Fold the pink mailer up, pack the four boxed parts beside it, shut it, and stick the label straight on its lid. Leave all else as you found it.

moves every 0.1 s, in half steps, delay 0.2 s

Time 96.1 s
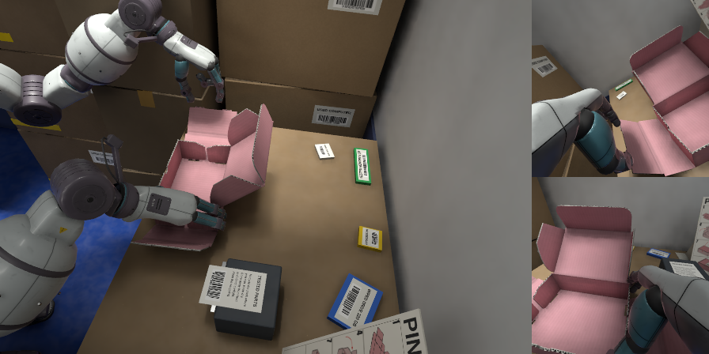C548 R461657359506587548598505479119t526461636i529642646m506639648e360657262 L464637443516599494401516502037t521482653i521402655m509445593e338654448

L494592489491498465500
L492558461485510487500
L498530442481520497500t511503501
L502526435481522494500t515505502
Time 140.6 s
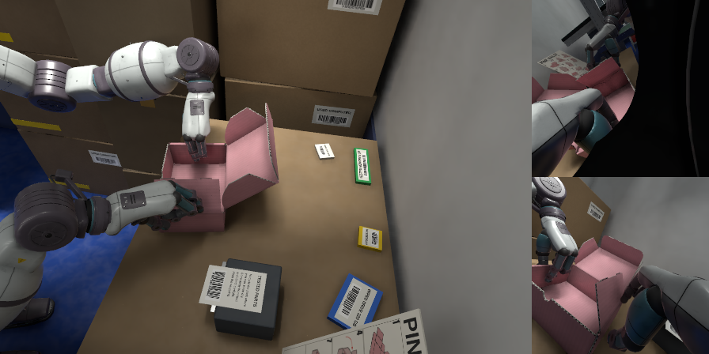C548 R460649351532591528585460533039t522517653i521599655m508554593e345665265 L461660408500600498487502599002t523464654i526439654m509444579e357639450

R514518523457432534500t499510500i501489500
R510520519450436535500t500511500i502488500
R506520514451442531500t500510500i502487500
R505522510459448525500t500496500i501488500
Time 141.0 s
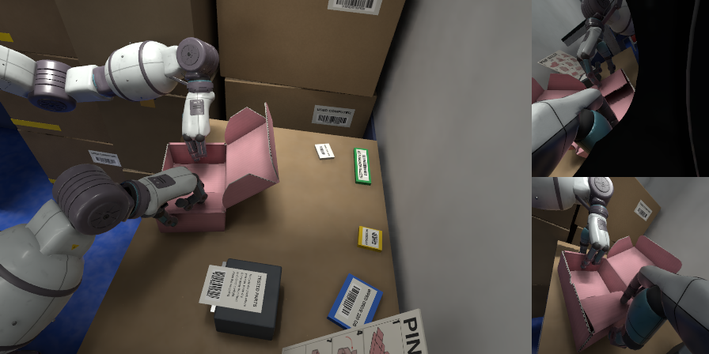C548 R462652356506599508564490577027t521525653i522593655m508554593e376646259 L461660408500600498487502599002t523464654i526439654m509444579e357639450

R504522504470452519500t501503499i501494499
R504518501481456510500i501496498m500500498
R503512500490460505500m500500497
R503506497499464501500t500505499i500496499m500500497
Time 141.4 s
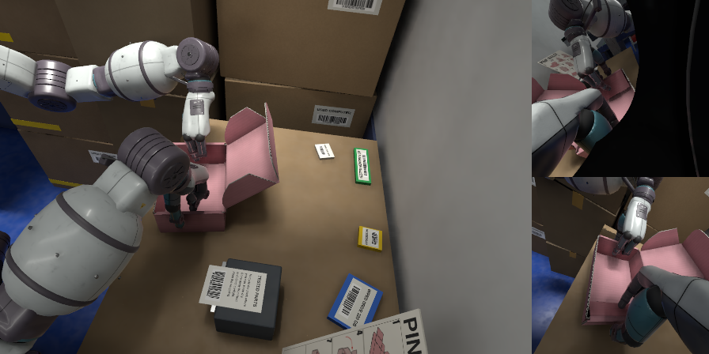C548 R462656357494598480530521593019t521529653i523583655m508554593e391634266 L461661409500600498487502599002t523464654i526439654m509444579e357639450

R504502496507474501500t500504500m500500498
R502502491514488499500
R502504489520498499500m500500499
R501502487523500499500t500502500i500496500
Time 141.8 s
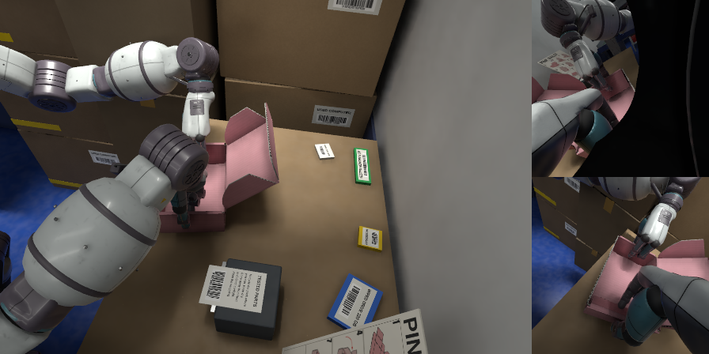C548 R463657357498598480508520598013t522534652i523582654m508554590e392633266 L461660408500600498487502599002t523464654i526439654m509444579e357639450

R502502489523502499500
R501502490521502497500t500502499i501495499
R500502492514502499500t500502500i501494499
Ri501494499
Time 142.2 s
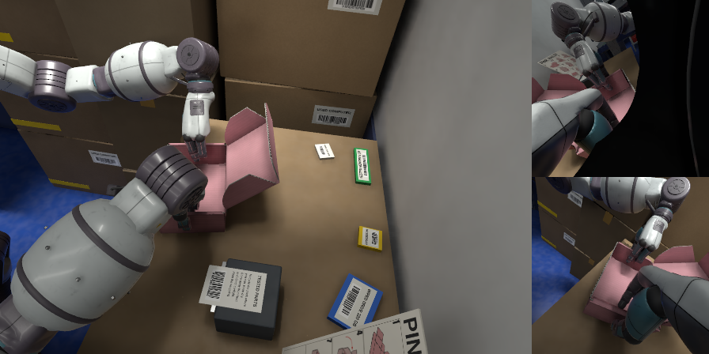C548 R463657355499600495508505600011t522536652i523582655m508554589e386637262 L461660408500600498487502599002t523464654i526439654m509444579e357639450

R503500497
R500500500500500500500t500501500i501493499 L500500500
R500500500t500502500
hold
